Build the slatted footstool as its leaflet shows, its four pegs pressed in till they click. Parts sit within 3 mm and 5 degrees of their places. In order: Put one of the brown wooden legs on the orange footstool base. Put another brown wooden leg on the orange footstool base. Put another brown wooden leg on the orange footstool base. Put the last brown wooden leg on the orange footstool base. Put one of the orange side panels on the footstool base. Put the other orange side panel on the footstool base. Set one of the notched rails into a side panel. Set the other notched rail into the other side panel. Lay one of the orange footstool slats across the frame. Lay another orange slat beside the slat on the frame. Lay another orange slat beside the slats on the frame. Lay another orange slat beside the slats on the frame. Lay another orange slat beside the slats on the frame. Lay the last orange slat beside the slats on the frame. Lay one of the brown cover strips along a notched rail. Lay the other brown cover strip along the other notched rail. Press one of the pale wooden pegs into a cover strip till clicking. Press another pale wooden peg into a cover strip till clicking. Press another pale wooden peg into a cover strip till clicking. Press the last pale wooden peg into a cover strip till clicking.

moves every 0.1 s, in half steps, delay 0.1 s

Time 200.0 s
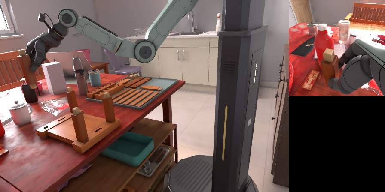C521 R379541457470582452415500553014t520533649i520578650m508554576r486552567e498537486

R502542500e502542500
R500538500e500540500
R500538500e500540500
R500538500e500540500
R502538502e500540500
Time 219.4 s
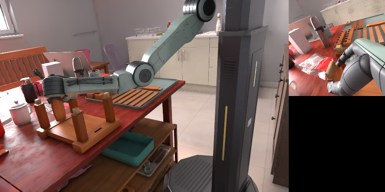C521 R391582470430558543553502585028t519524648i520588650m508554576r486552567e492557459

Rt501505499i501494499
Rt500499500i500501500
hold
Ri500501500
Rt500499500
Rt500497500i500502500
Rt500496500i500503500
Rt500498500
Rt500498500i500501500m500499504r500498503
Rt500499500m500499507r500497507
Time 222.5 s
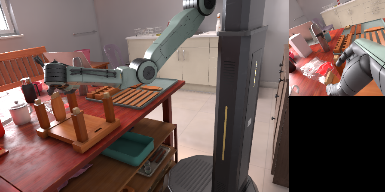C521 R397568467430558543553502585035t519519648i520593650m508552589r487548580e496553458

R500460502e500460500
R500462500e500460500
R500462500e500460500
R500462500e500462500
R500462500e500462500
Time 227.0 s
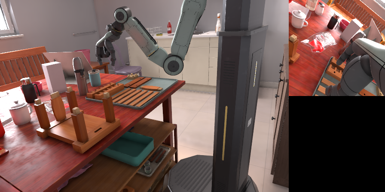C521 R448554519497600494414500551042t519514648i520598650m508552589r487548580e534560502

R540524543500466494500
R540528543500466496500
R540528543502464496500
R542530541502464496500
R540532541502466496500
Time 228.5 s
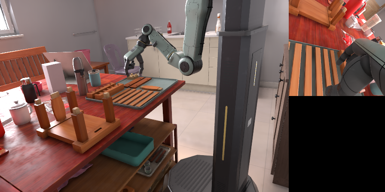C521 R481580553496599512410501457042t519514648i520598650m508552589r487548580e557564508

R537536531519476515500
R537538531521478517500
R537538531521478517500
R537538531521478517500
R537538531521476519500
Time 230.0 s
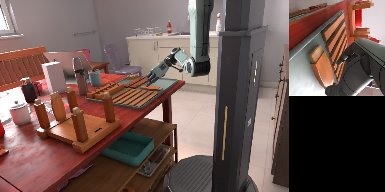C521 R504606577440571537448500415042t519514648i520598650m508552589r487548580e565565499

hold
R504514500
R506528498
R504530498
R502524500
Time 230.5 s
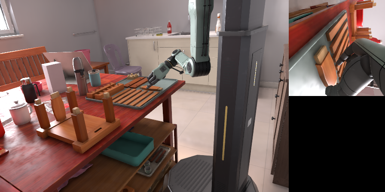C521 R505610576440570537448500415042t519514648i520598650m508552589r487548580e565565499

R502516500
R500510500t501503500i500498500
R498504498t501506500i500495500
R498500496t500506500i500495500
Rt500505500i500495500
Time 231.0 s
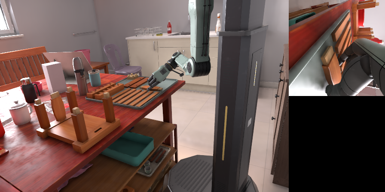C521 R505613576440570537448500415037t520518648i520595650m508552589r487548580e565565499

Rt500499500i500495500
Rt500503500i500496500
Rt501512499i501489499m500500497r500500497
Rt501521497i502483497m500500496r500500496
Rt501521497i502482497
Rt501522496i502479496m500500496r500500497
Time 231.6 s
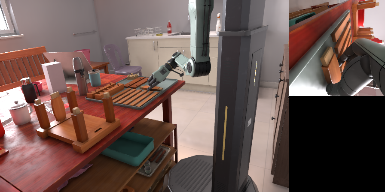C521 R505613576440571537448500415033t519520649i520592650m508553587r487549577e565565498

Rm500500496r500500497
Rm500500496r500500497
R500500500m500500496r500501497
Rm500500496r500501497
R500498500
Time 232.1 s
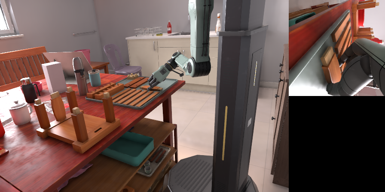C521 R505613576440571537448500415032t519521649i519592650m508553581r487549572e565565498

R500490500m500501497r500501497
R500480500498500500500
R496466498498500498500
R488454494496498496500m500501499r500502498
R461448481486496493500
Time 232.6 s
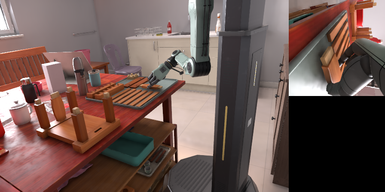C521 R505609576440571537447500415033t519521649i519592650m508554576r487550569e565565498

R435444466476494489500
R421442461470494487500
R418444459470494487500
R420446457470494487500
R422446453469494485500
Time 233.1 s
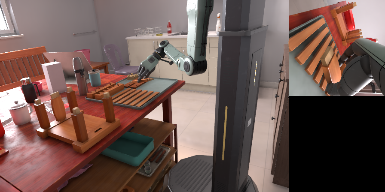C521 R488594566448584518451487414033t519521649i519592650m508554576r487552567e562564507

R424448447471494483500
R426452443473494483500
R430454437475494483500
R431456432477494481500
R435458428477494479500
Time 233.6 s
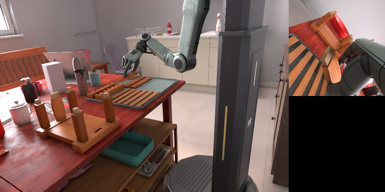C521 R468581549463593493451474417033t519521649i519592650m508554576r487552567e550562518

R437460424479494479500
R441462422481494479500
R445464418481496477500
R451468414483496477500
R455470412485494477500
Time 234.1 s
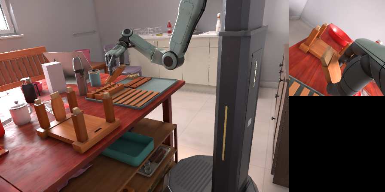C521 R453570527486596474449471419033t519521649i519592650m508554576r487552567e535557522

R457472408485494475500
R461474405487496474500
R466476403489496474500
R470478403491496474500
R474480401493496474500
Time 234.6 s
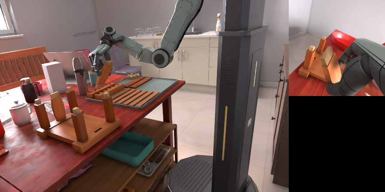C521 R443563501512592463446475419033t519521649i519592650m508554576r487552567e521552518

R480480399493496474500
R486482398495496476500
R490484398497496476500
R494484396497496474500
R496484396499496474500
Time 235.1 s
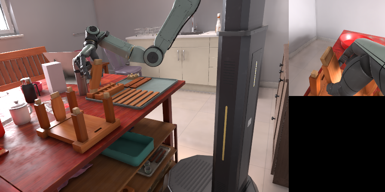C521 R439557472536584461445485418033t519521649i519592650m508554576r487552567e510548508

R498488398499496476500
R500492400499498476500
R503508416499498480500
R502532436499498486500
R501562464500500492500
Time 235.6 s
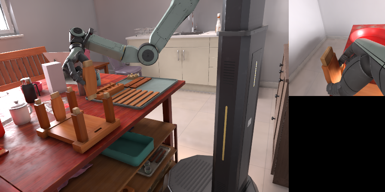C521 R440555445557573463447498415033t519521649i519592650m508554576r487552567e502543497

R499586486498500496500
R500600498
R502598502
R502576502
R500550502
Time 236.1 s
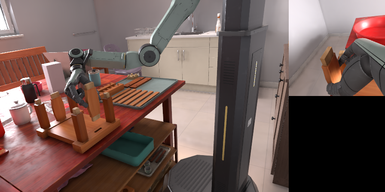C521 R440578440561570462447500415033t519521649i519592650m508554576r487552567e504544495

R500524502
R500506500
hold
R500498500t500521496
hold
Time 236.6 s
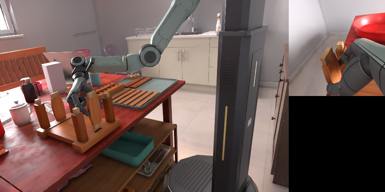C521 R440585440560570462447500415033t519521649i519592650m508554576r487552567e504544495

R500502504492502504500
R502506508486502507500
R504510510486500507500
R504512508490500504500
R502510504
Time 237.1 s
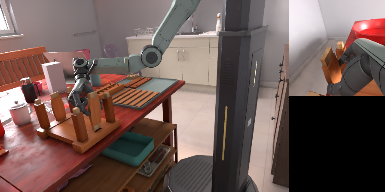C521 R441586441557570457447491416033t517521648i519592650m508554576r487552567e506546496

R502508502
R502504502502500500500
R502502502504500498500
R498500498508500494500
R494502492512500492500t503521496
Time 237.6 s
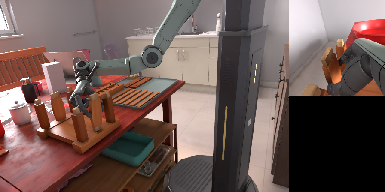C521 R441588442557569456446491416033t517521648i519592650m508554576r487552567e507546497

R494504490512500494500
R496506492
R498506496502500500500
R500506500
R500506500
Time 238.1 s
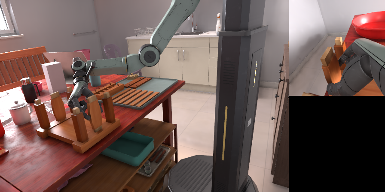C521 R440590440560569461446499416033t518521648i519592650m508554576r487552567e504544495

R500506500
R500510500
R500512500
R500510500
R500506500
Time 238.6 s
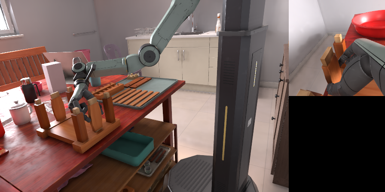C521 R440592440561569461446499416033t518521648i519592650m508554576r487552567e503544495

hold
R500500500
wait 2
R500500500t501516498i502484498
Rt500505500i501495500
Rt500499500i500501500
hold
Rt500499500
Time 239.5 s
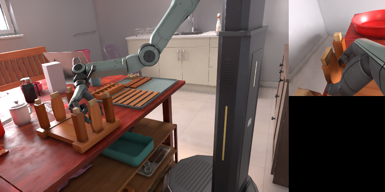C521 R440593440560570461446499416036t519519649i519593650m508554576r487552567e503544495

Ri500501500
Rt500497500i500503500
Rt500494500i500506500m500499504r500498504
Rt500495500i500504500m500498508r500498506
Rt501498500m500498509r500499506
Ri501500500m500499508r500499507
Rm500500506r500499506
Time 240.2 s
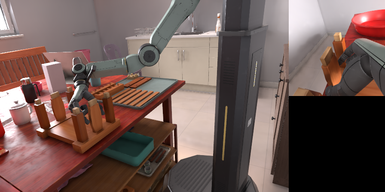C521 R440593440560570461446499416043t519513649i519599650m508552583r487550572e503544495

Rr500498505
hold
hold
R494492504
R486482511
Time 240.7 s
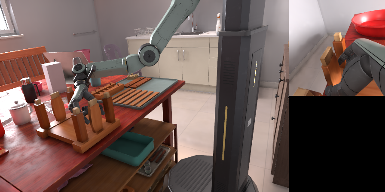C521 R440593440560570461446499416043t520514649i520599650m508552589r487548579e503544495

R477472519
R473468529502504500500t500502500i500498500m500500501
R480466551510512502500t500501500i500499500
R491470570516520503500t500507500i500494500m500500499r500500499
R493470582518524503500t500501500i500498500m500501500r500500501
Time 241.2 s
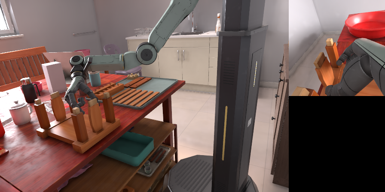C521 R434586449557572461441503419041t520515649i520597650m508552590r487548579e501542498

R493468590520526503500t500503500i500496500m500500499
R491470594522528505500t500499500i499500500m500500501
R491474594522530505500i499500500
R493478594522530503500i500501500
R494480596522528503500
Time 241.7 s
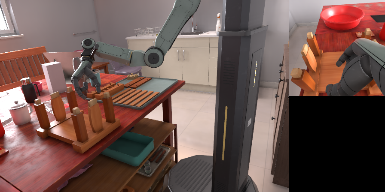C521 R431578475542582462421513441037t520517649i519594650m508552590r487548580e511549506

R492484596522528503500t500501500
R489488594522528503500
R491492594522528505500
R491498594524528505500
R491504594524528503500
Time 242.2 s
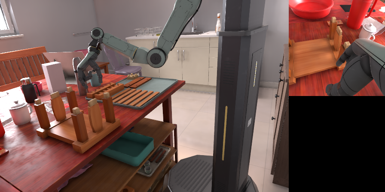C521 R428574502529591470407519469037t520518649i519595650m508552590r487548580e515550512

R491508594524528503500
R489514592524528505500
R489520592522528505500
R491526594522528505500
R491530594524530505500
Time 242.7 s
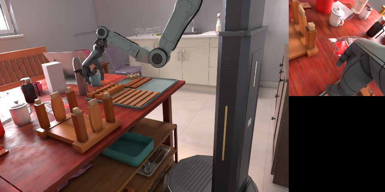C521 R425578529518597483402519500037t520518649i519595650m508552590r487548580e518551516

R489534592524530505500
R489538592524528505500
R489544592524528505500
R489546592524530505500
R489548592524528505500
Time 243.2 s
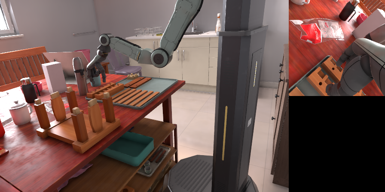C521 R422589556511599499406511531037t520518649i519595650m508552590r487548580e521552518

R489550590524528505500
R491542576522524503500
R492530554516516503500
R495518528510510504500
R498508510
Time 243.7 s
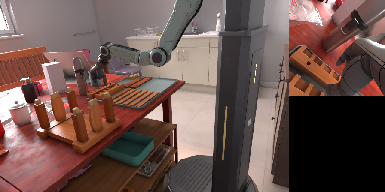C521 R419599577509599514415501553037t520518649i519595650m508552590r487548580e519551520

hold
hold
hold
R498502500
R496512500
R494522502
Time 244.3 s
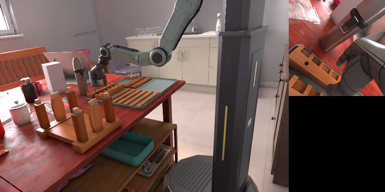C521 R419600577509598515415500553037t520518649i519595650m508552590r487548580e519551520

R496522502
R498516502
R500514500
R498514500
R496512502
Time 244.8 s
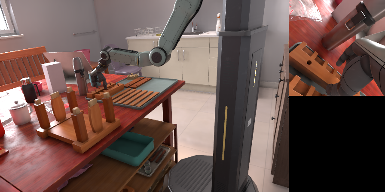C521 R418605577509598515415500553037t520518649i519595650m508552590r487548580e519551520

R496510502i500498500
R502508500i500495500
R506502496
Ri500495500
Ri500495500
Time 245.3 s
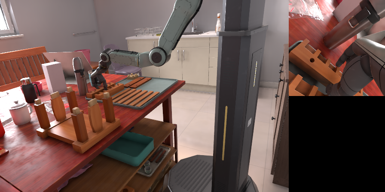C521 R418607577509598515415500553035t520518649i519591650m508552590r487548580e519551520

Rt500503500i500498500
Rt500510499i501491499m500500497r500501498
R502500500t501518497i502484496m500499496r500500496
Rt501524495i503478494m500500496
Rm500500496r500500496
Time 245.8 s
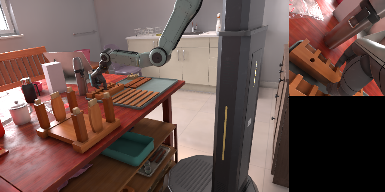C521 R419607577509598515415500553028t520522649i520586650m508552587r487549578e519551520

Ri503478495m500500496r500500497
Rm500500496r500500497
Rm500500496r500501497
Rm500500496r500501497
R500496500
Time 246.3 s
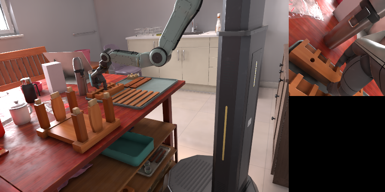C521 R419607577509598515415500553027t519523648i520586650m508552581r487549573e519551520

R500488500t502523495m500501497r500501497
R500478500
R500464500
R500450500m500501499r500501498
R500436500
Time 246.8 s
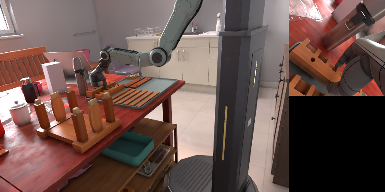C521 R419603577509598515415500553028t520523648i520586650m508553577r487550569e519551520

R500428498500498498500
R499438486500490498500
R501454474500480500500
R505474464500472500500
R506488458498466500500
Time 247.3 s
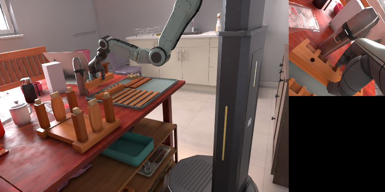C521 R419587574508598516411500546028t520523648i520586650m508554576r487551567e519551520

R506494456498464500500
R506496456500464500500
R504498456500464500500
R504498456498464498500
R504498456498466498500
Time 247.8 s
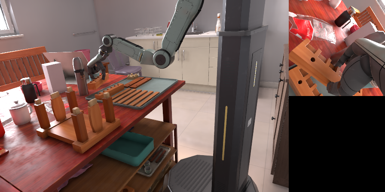C521 R420585562502598518401499513028t520523648i520586650m508554576r487551567e524554518

R506500458498466500500
R506502456498464500500
R504502456498464500500
R504504456500464500500
R506506458500464500500
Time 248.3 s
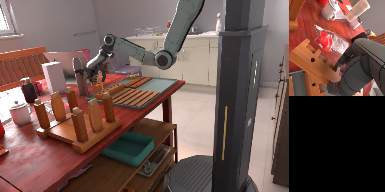C521 R421586550496598517402500479028t520523648i520586650m508554576r487551567e526555517

R506508458498466498500
R506510458498466498500
R504512456498464500500
R504514456498464500500
R504514458500464500500
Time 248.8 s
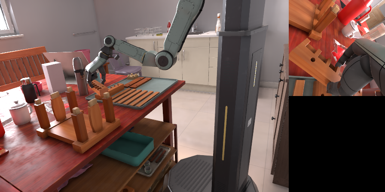C521 R423589537491598515416500446028t520523648i520586650m508554576r487551567e526555516

R506516458500464500500
R506518456498466500500
R506520456498466498500
R504520458500464500500
R504520458500464500500
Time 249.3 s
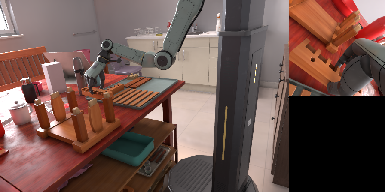C521 R424595524486598511442500419028t520523648i520586650m508554576r487551567e524554515

R504522458498464500500
R504522458498464500500
R506524458500466498500
R507524460500468498500
R503516468500474500500
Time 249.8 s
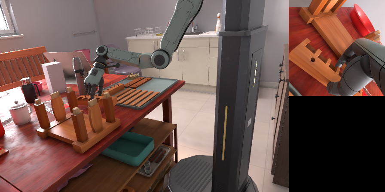C521 R425601513484598506470500405028t520523648i520586650m508554576r487551567e520553514

R501508480500484500500
R502504492498492500500
R502500498
hold
hold
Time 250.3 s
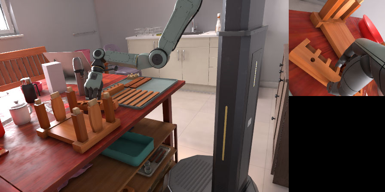C521 R426605508483599503484500401028t520523648i520586650m508554576r487551567e517552513

R500500500
R500506500502500502500
R502510500
R502512500500500502500
R502512500
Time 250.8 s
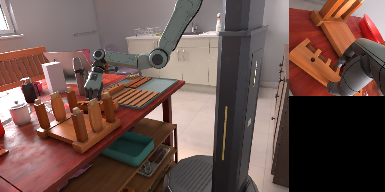C521 R426606508482598503484500401028t520523648i520586650m508554576r487551567e518552513

R502508500
R500504500
hold
hold
R500498500
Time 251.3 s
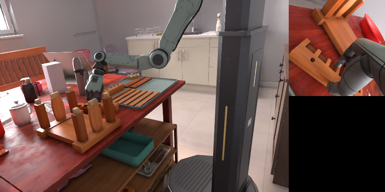C521 R426608508482598503484500401028t520523648i520586650m508554576r487551567e518552513

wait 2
R502500500t501517497i503483496
Rt500506499i501494499
Rt500499500i500501500
hold
Ri500501500
Rt500499500
Rt500497500i500503500
Rt500495500i500507500m500499504r500499504
Rt500496500m500500507r500498507
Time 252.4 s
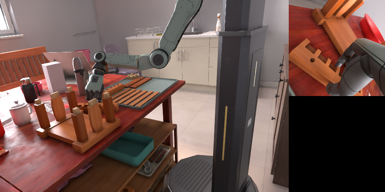C521 R426609508482598503484500401034t520519649i520590650m508554576r487551567e518552513

Rt500499500i500503500m500500507r500497508
Rm500500507r500499507
Rm500499506r500500505
Rm500499505
Rr500500502
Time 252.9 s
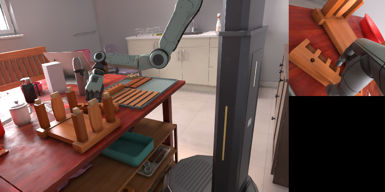C521 R426609508482598503484500401037t520517649i520594650m508553587r487549578e518552513

hold
R500498500
R500488500
R500478500
R500470500498506502500
R500468500498512500500
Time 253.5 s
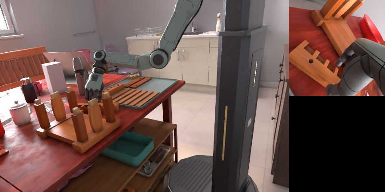C521 R426606508482598503483500401037t520517649i520594650m508552589r487549580e518552513

R500476500496522500500
R498486500494532502500
R500492500492536500500
R500492500492536500500
R500494500494536502500
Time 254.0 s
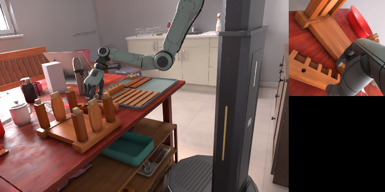C521 R425600507482598503461495408037t520517649i520594650m508552589r487549580e525555511

R500492500494536502500
R500492500494534502500
R500492500494534502500
R500492500494536502500
R500492500494536502500
